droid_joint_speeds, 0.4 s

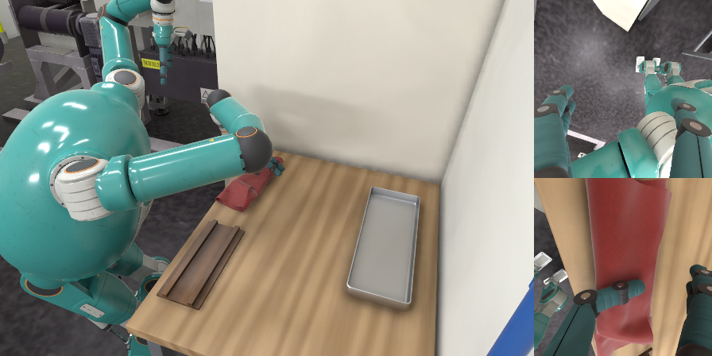R joints 124 28 -81 107 -99 100 -45, 437 37 889, 35 -21 -91, 79 -45 41, 57, tips 0 17 127, 12 91 138, -12 91 138. L joints 104 128 -28 133 -30 113 -38, 197 328 1099, -11 -1 -99, 0 -100 1, 126, tips 0 75 145, 12 -74 147, -12 -74 147. Torso joints 383. Base. Camera 340 -891 1583, 12 79 -60, 99 -14 1

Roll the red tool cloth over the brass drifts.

[0.01, -0.04, 0.01, 0.01, 0.01, 0.02, 0.05, 0.53, 0.000, 0.000, 0.000, 0.000, 0.000, 0.000, 0.000, 0.000, 0.000, 0.00, 0.00, 0.00, 0.00, 0.00, 0.00, 0.00, 0.00, 0.000, 0.000, 0.000, 0.000, 0.000, 0.000, 0.000, 0.000, 0.000, 0.000, 0.000, 0.000, 0.000]
